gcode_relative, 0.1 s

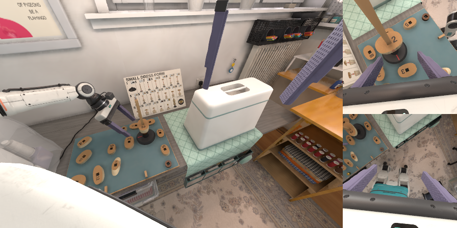R 370 -35 516, 0 0 -100, 0 -100 0, 128. L 436 374 152, 17 -47 -86, -94 -34 0, 99. Base. Camera 146 29 632, 67 25 -70, 35 -94 0

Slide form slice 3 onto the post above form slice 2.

T2 G91 G1 X-7.4 Y6.7 Z-3.8 A-0.1 B0.1 C-8.1 S93.9
